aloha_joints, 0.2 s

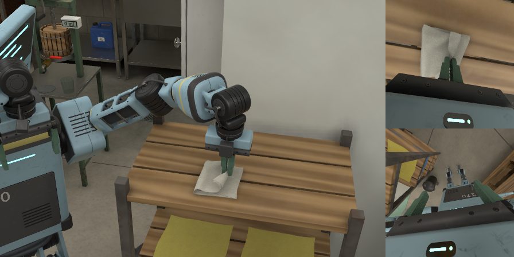R joints 137 1 -73 71 -53 116 -95, 296 37 1424, 0 0 -100, 0 -100 0, 110. L joints -39 146 45 41 -58 109 -51, 503 470 1338, -5 5 -100, 74 68 0, 4. Torso joints 519. Camera 1260 -143 2078, -70 47 -54, 55 84 1
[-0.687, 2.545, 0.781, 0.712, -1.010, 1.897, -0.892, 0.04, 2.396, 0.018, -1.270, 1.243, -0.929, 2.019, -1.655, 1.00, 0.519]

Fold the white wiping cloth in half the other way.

[-0.693, 2.548, 0.779, 0.701, -1.010, 1.897, -0.894, 0.22, 2.396, 0.018, -1.270, 1.243, -0.929, 2.018, -1.655, 1.00, 0.519]
